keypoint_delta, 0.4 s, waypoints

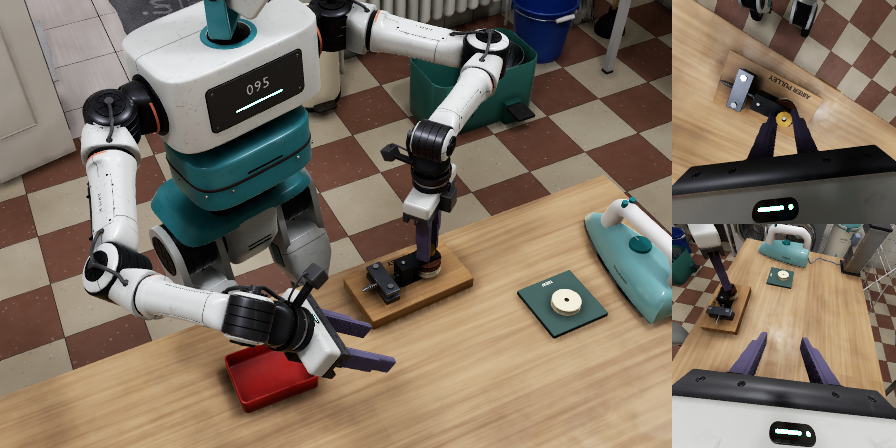R 12 1018 744, 63 71 32, 46 0 -89, 62. L 121 1126 1045, 0 100 0, 46 0 89, 27. Base. Camera 2078, -3 71 70, 100 4 0

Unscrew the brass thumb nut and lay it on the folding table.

R500500500 L500500500475500478525500521 B500500500
